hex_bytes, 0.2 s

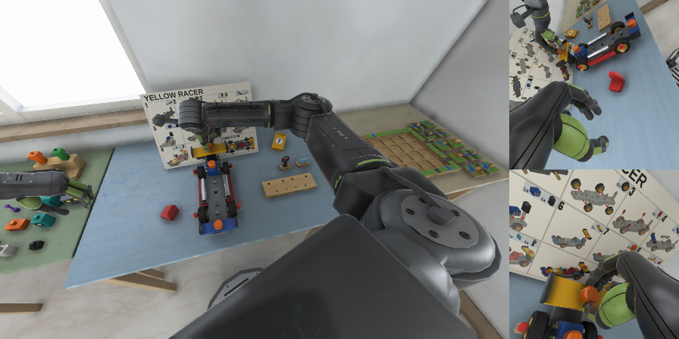R -174 451 474, -1 100 -1, 0 1 100, 21, tips 15 29 124, 24 65 125, 7 65 125, -10 43 56, -22 42 51. L -467 409 201, -1 100 0, -84 -1 -54, 33, tips 16 -23 124, 24 -70 126, 6 -71 125, -10 -41 66, -21 -39 59. Base. Camera 588, 0 78 62, 100 0 0

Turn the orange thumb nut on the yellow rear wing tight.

80C8047FF7F280FC98EF48008008008008008008008008008008008008008008007FE805803800800800A97800800800800800800800800800800800800800800800800800800
